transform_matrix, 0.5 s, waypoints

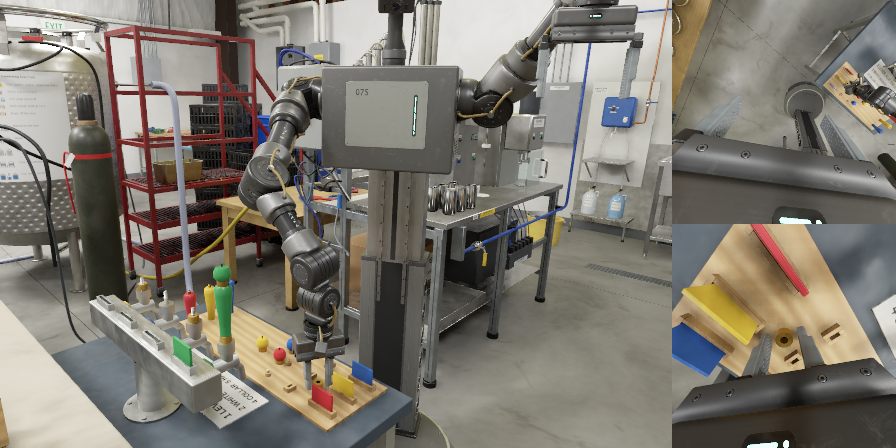R 467 -59 23, -1 0 -100, 60 -80 0, 37. L 493 397 671, 0 0 -100, 0 -100 0, 110. Base. Camera 1350 267 655, -92 -30 -26, -31 95 1
right matrix: 0.797 0.604 -0.005 0.467 0.604 -0.797 -0.002 -0.059 -0.005 -0.002 -1.000 0.023; gripper: 0.037
left matrix: 1.000 0.000 0.000 0.493 0.000 -1.000 -0.001 0.397 0.000 0.001 -1.000 0.671; gripper: 0.110
base: 0.000 0.000 0.000

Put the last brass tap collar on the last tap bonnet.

right matrix: 0.799 0.601 0.002 0.467 0.601 -0.799 -0.006 -0.058 -0.002 0.005 -1.000 0.023; gripper: 0.000
left matrix: 1.000 0.000 0.001 0.494 0.000 -1.000 0.000 0.397 0.001 0.000 -1.000 0.671
base: -0.001 0.000 -0.001
